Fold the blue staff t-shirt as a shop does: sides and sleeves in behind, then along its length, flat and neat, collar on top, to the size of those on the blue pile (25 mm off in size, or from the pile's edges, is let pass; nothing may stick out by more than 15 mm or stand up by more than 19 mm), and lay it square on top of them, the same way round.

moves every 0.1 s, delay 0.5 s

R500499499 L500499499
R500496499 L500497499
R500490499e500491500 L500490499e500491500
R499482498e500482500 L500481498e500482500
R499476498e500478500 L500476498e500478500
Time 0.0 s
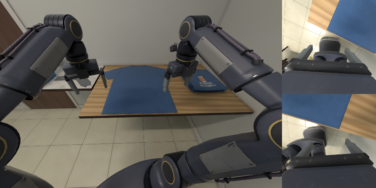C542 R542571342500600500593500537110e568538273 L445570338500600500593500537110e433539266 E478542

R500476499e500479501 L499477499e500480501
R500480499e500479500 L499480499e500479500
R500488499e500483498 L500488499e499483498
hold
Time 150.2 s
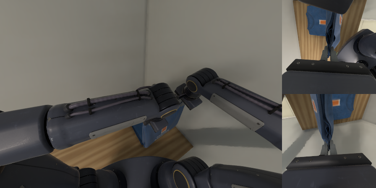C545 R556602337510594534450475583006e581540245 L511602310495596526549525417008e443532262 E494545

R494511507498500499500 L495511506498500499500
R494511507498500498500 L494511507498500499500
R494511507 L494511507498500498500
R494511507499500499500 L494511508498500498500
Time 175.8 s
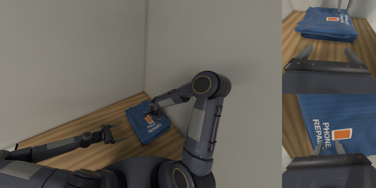C545 R526674349503600502448500586041e559553316 L462678331573553544552500414110e366605266 E494545

R478501485500500501500
R479501486
R480501486499500501500
R482501488
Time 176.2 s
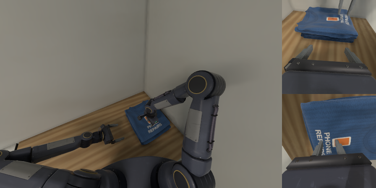C545 R519674345502600502448500586041e555552316 L462678331573553544552500414110e366605266 E494545

R484502490500500501500
R487504491
R490506492
R492509494499500501500
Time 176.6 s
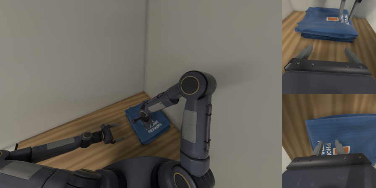C545 R508674338502600501449500586041e548552316 L462678331573553544552500414110e366605266 E494545

R494511495
R498511497
R500510498
R501509499501500500497
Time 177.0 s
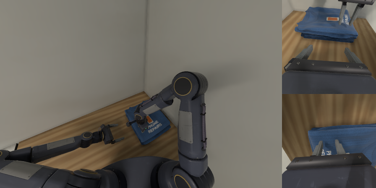C545 R501676334501600500449500586041e542553316 L462678331573553544552500414110e366605266 E494545

R501508499501500500496
R501507499500500500508
R501505499
R501505499500500500503
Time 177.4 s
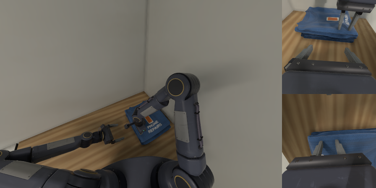C545 R498679332500600499449501586041e538555319 L462678331573553544552500414110e366605266 E494545

R501504500
hold
hold
R501500499
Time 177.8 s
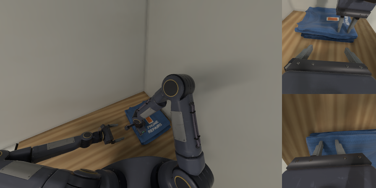C545 R498684332500600500449500586037e535557320 L462678331573553544552500414110e366605266 E494545

hold
hold
hold
hold
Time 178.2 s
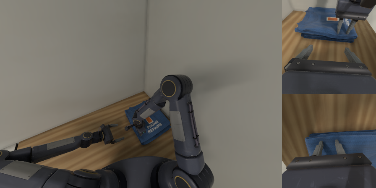C545 R498685332500600500449500586040e534558321 L462678331573553544552500414110e366605266 E494545

R501501499
hold
R501502499
hold
R501497500
R501492500
R501488499
R500487499
R500487499
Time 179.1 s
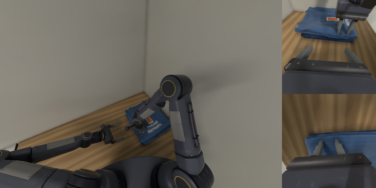C545 R498686332500600500449500586040e533558321 L462678331573553544552500414110e366605266 E494545

R500487501
R500489502
R499492504
R496495508
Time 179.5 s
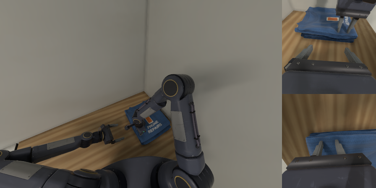C545 R498683332500600500449500586040e535557320 L462678331573553544552500414110e366605266 E494545

R492495513
R490496516
R489497518
R489500518
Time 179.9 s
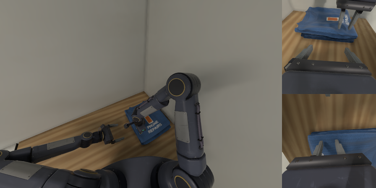C545 R497678332500600500449500586040e539554318 L462678331573553544552500414110e366605266 E494545

R490501517
R490503517
R490504515
R493505510
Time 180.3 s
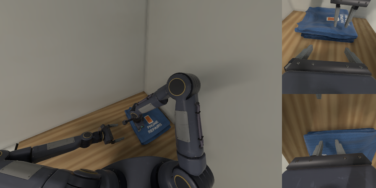C545 R494676338500600500449500586040e539556319 L462678331573553544552500414110e366605266 E494545

R496506506
R499508503
R500510501
R500512500
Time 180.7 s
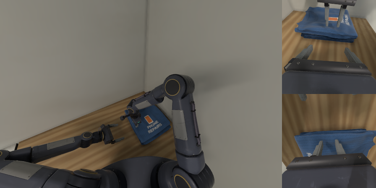C545 R489676346501600500449501586040e537560323 L462678331573553544552500414110e366605266 E494545

R500512499
R501511499
R501510499
R501506500
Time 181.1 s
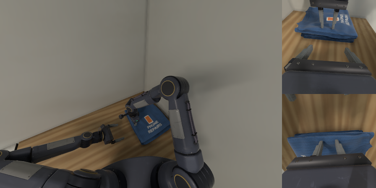C545 R487680349500600500449500586040e534563325 L462678331573553544552500414110e366605266 E494545

hold
hold
hold
hold
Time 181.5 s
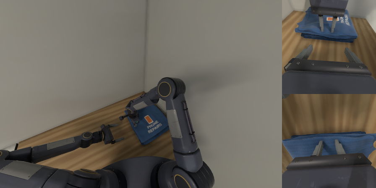C545 R486685349500600500449500586040e532566327 L462678331573553544552500414110e366605266 E494545

R501499499
R502494499
R502487499
R502481500
R502480500
R504484500
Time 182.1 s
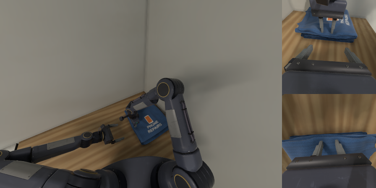C545 R486686350500600500449500586040e532567328 L462678331573553544552500414110e366605266 E494545

R507488499
R513491499
R519493499
R525494499
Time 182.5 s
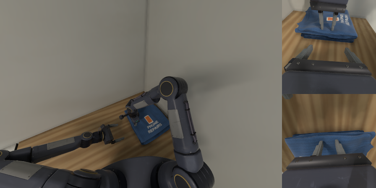C545 R487680350500600500449500586040e534564326 L462678331573553544552500414110e366605266 E494545

R529495498
R531497497
R530498497
R527498498
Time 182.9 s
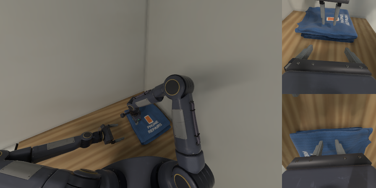C545 R490676350500600500449500586040e538561324 L462678331573553544552500414110e366605266 E494545

R522499498
R514500498
hold
R501499499
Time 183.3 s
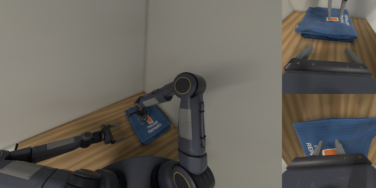C545 R503674349500600500449500586040e546557322 L462678331573553544552500414110e366605266 E494545

hold
R502499499
R508500501501500499500
R515500503502500498500
